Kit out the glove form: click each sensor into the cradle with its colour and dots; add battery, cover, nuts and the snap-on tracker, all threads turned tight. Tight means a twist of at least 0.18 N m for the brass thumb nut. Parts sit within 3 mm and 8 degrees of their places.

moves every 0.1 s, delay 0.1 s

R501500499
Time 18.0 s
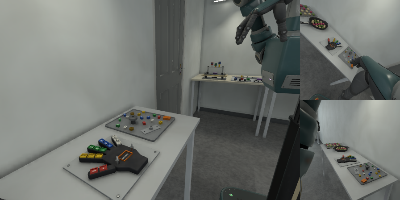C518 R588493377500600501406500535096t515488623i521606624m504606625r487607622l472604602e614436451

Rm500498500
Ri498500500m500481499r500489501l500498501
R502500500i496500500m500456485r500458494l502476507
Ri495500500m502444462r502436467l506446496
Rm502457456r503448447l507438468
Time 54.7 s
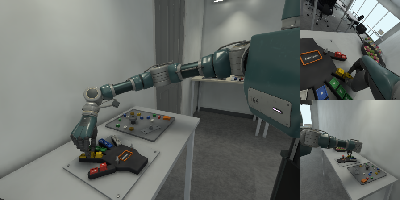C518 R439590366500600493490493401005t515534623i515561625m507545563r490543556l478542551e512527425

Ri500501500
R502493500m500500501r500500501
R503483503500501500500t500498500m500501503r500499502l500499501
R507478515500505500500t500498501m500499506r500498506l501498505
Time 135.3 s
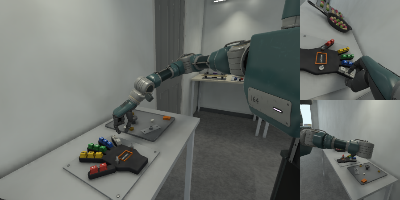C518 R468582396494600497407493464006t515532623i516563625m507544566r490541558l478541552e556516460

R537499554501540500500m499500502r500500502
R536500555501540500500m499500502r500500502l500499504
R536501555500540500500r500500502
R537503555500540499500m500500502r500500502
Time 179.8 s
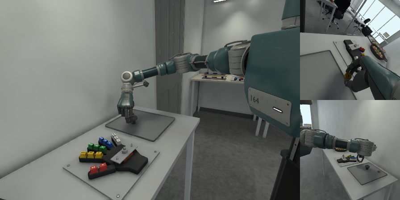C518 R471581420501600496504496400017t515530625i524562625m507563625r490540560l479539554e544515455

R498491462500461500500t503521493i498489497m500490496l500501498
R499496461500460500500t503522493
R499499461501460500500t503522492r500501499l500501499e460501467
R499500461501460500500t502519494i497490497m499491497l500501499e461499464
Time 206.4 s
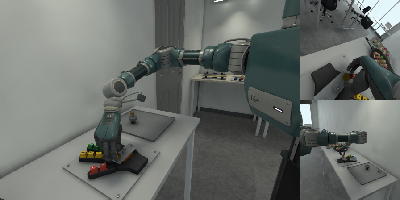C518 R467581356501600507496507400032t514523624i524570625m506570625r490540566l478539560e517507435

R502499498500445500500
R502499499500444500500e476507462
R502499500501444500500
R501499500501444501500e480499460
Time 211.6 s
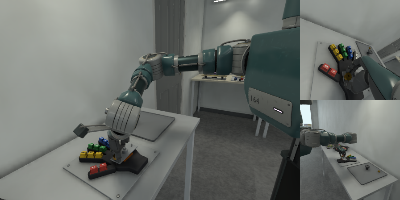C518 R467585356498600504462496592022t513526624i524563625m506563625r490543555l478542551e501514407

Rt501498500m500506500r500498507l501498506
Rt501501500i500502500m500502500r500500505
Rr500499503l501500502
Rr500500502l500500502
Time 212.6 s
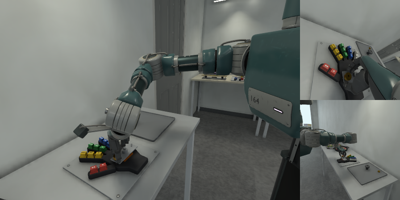C518 R467585356498600503460496592032t515523624i524570626m506571625r490541565l478539559e501514407

R500492501494457496500e516483536
R500492500495448496500e521481540
R500495498498444497500e524484541
R500498497500443499500e525492537
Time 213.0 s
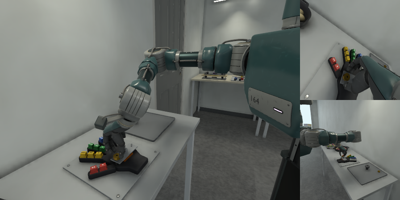C518 R467582356505600497416506554032t515523624i524570626m506571625r490540566l479539560e507507421

R501500497500443500500e525492533
R501500498499445500500
R501499498499452501500e516487517
R501499498499459501500
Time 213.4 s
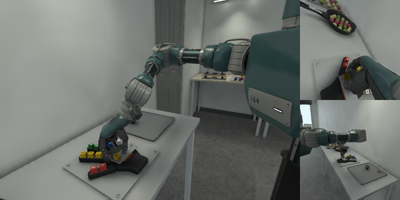C518 R467582356508600502402508484032t515523624i524570626m506571625r490540566l479539560e517503435

R500499498499463500500
R500500499500466500500
R500499499500469501500e499495498
R501499499500469501500
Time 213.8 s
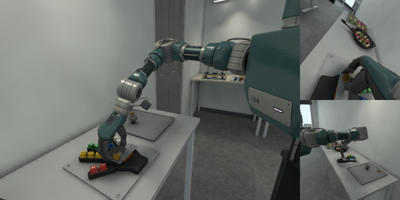C518 R467582356506600505433508426032t515523624i524570626m506571625r490540566l479539560e520498437

R501500499500468500500
R502500499500465500500e495521497
R502500499500463500500
R502500499500459500500
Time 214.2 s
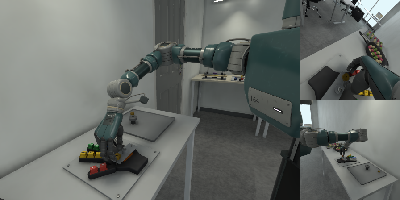C518 R467582356502600507474507404032t515523624i524570626m506571625r490540566l479539560e518502436

R503500499500451500500e481517478
R502499499500445500500
R501498499500443500500e475510463
R502499499501443500500
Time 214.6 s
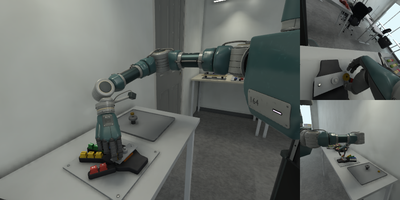C518 R467582356498600506542506410032t515523624i524570626m506571625r490540566l479539560e511510427

R502500499501443501500e478501459
R502502500500443499500
R500504501500443496500e484502457
R500507501501448494500t500505500i500494500m500495500e485502456
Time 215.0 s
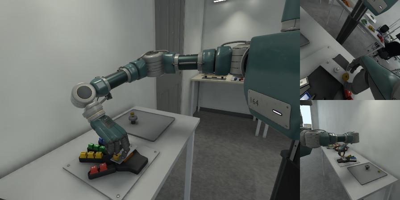C518 R467582356495600501596505471032t515523624i524570626m506571625r490540566l479539560e503512411

R500508500502456494500e489503462
R500507500502469495500t500505500i500494500m500495500e493504472
R500503500502485498500t500505500i500494500m500495500
Rt500499500i500494500m500495500
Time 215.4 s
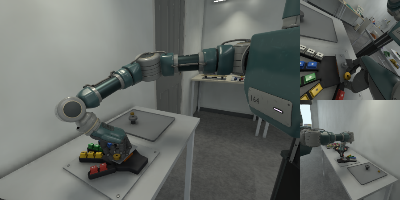C518 R467585356504600501594496534023t515527624i524565626m506566626r490540566l479539560e498513396

Ri500499500m500495500
Rm500494500
Rt501506499i499496499m500498499
R500500499500502500500t502513497i499491498m500495497r500501498l500500498
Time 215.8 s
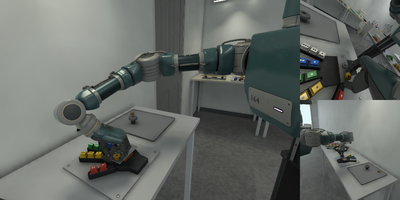C518 R467585356504600502593495538021t514526625i524563626m506561626r490540566l479539560e498513396

R500500499500513500500t502519495i498489497m500493496r500500497
R500500500500527501500t502516496m500492496l501500497
R501500500501541501500t502517495i498489496m499491496r500500497e506507522
R501500500500551500500t503519495i498488496m499490496r500500497l501501497
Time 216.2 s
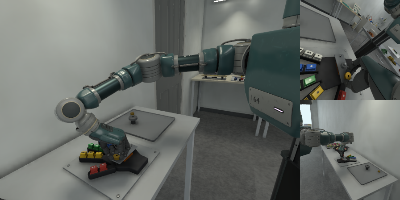C518 R467585356504600501598495519017t514529624i524562626m506561625r490540564l479539558e499514398

R501500500500555500500t504521493i498487495m499490495r500500497e514504540
R501500500500557500500m500490496r500500497l500500498
R501500499500557500500r500500497l500500498e523499548
R501500499499557500500l500500498
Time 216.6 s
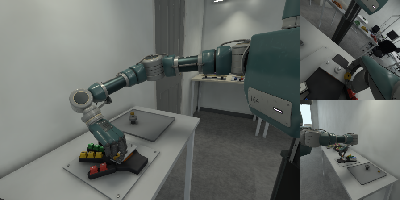C518 R467585356504600499583496444016t513529624i524561626m506560625r490540560l479540555e504516414

R501500500500557501500e531493547
R501500500500556501500m499491496r500501498l500501498
R502500499499549500500e524484530
R502500499499541500500
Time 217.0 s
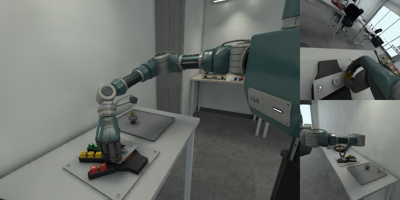C518 R467585356502600498514498401016t514529624i525561626m506560625r491540558l479540552e516513434

R501500498500536501500r499501499l500501499
R502500498500531501500
R502500498499525500500t503515496i498491497m500495498r499502499
R502500498499522500500e499482497
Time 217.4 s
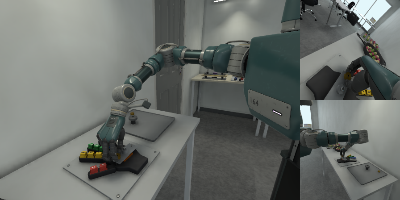C518 R467585356499600497461497408016t514529624i524561625m506560625r490541556l478542551e521502439

R502500498500521500500t504518495i498490497m500494498e502497503
R502500498500521499500t504520494i498489496m500493497
R502500498500523499500t505522493i498488496m500492496
R502501498500529500500
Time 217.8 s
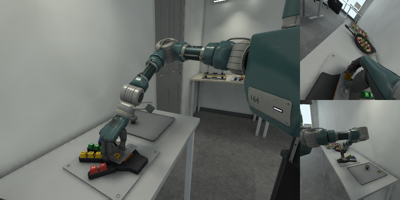C518 R467585356499600497434497425017t514528624i524561625m506560625r490543556l478542551e522499439

R502500498501535500500
R502500498501541500500m500492497
R502500498500548500500e483519482
R502500498500554501500
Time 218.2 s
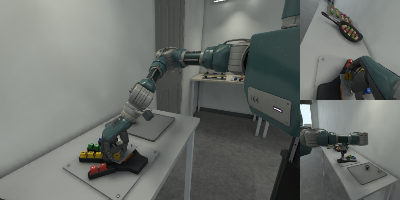C518 R467585356498600499410497457017t513529624i525560625m506560625r490543556l478542551e521509439

R501500498501557500500e470519461
R501500498501558500500
R501500498501558500500e474518455
R501500499501555499500e477507455
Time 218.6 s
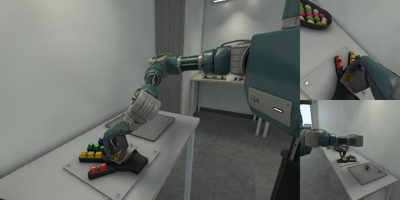C518 R467585356497600501410496544017t513529624i525560625m506560625r490543556l478542551e510517424

R501500498501546499500e481494461
R501500498501534499500t505515496i498492497m500494498e486487470
R501499499501518499500t501503499i499498499m500499499e492486483
Rt500499500i500501500m500501500
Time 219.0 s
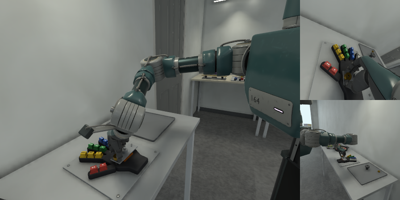C518 R467585356498600503456496590017t513529624i525560625m506561625r490543556l478542551e502516408

R501499499500502499500t500499500i500501500m500501500
Rt501499500i500502500m500502500
Rt501498500i500503500m500502500
Rt502494500i500509500m500508500r500499502l500499501
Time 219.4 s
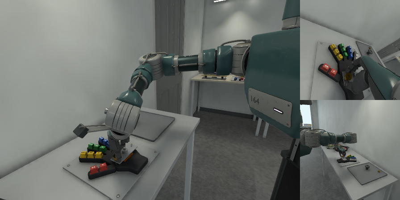C518 R467585356499600504462496592021t512526624i525562626m507563626r490543556l478542551e501514407

Ri500507500r501497503l501497503
Rt502498500i499505500r500498506l500499504
Rt501501500r500499504l500499503
Rr500500503l500501504
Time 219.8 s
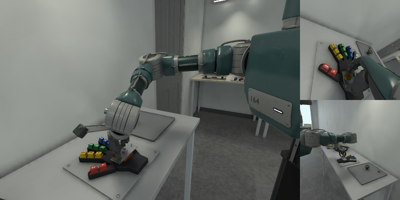C518 R467585356499600504462496592034t514521624i524570626m507570626r490540559l478540553e501514407

Rr500500502l501499504
Rr500500502l501499504
Rr500500502
Rr500500502
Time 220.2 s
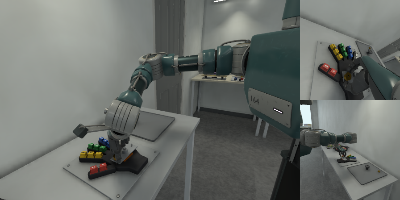C518 R467585356499600504462496592033t515523624i524570626m507571626r490540563l479539559e501514407

R501499499499496500500r500500502
R501496499497484499500r500500502
R500492500495470497500e510485526
R500491500495457496500e515479536
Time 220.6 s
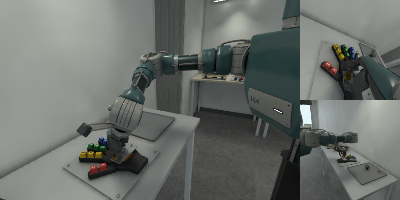C518 R467584356500600501447500585033t515523624i524570626m507571626r490540566l479539559e502513409

R500493499496449496500e520482539
R500496498498447497500e523487540
R500498498499446499500e525491538
R501499498499446500500
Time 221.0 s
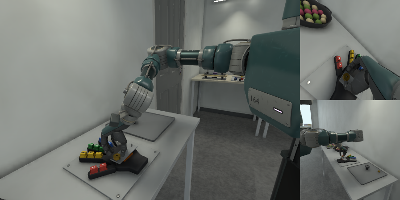C518 R467582356507600499404507527033t515523624i524570626m507571626r490540566l479539559e510505425

R501499498499448500500e523492528
R501500498499452501500e516487517
R501500498499456501500
R500499498500461500500e504484502
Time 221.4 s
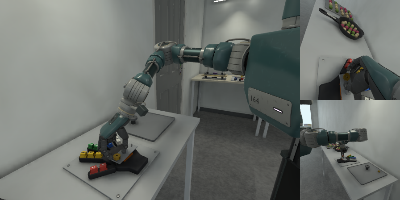C518 R467582356507600503411507454033t515523624i524570626m507571626r490540566l479539559e518501436

R500499498500466500500
R500499498500468500500
R500500499500469500500
R501500499499467501500e502529506
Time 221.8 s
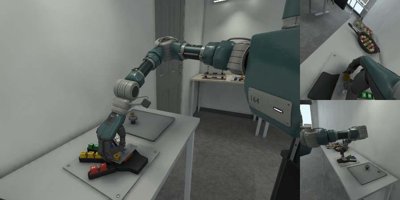C518 R467582356505600506445508417033t515523624i524570626m507571626r490540566l479539559e519496436

R502499499499465501500e501542505
R502500501500462500500e497544497
R502500500501455500500
R502501499500448500500
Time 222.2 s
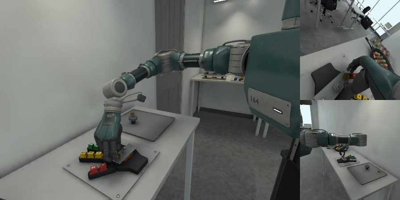C518 R467582356502600507487507401033t515523624i524570626m507571626r490540566l479539559e519511436

R502503498497446499500
R501506499495448497500t500503500i500496500m500496500
R501508500495455496500t500505500i500495500m500494500
R501507500496466496500i500494500e483507468
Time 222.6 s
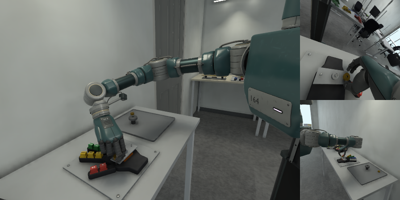C518 R467583356500600502559502420032t515523624i524570626m507570626r490540566l479539559e510519424

R501504500498481498500t500504500i500494500m500494500e489500480
Rt500499500i500494500m500494500e496500492
Ri500496500m500494500
Ri500500499m500494499
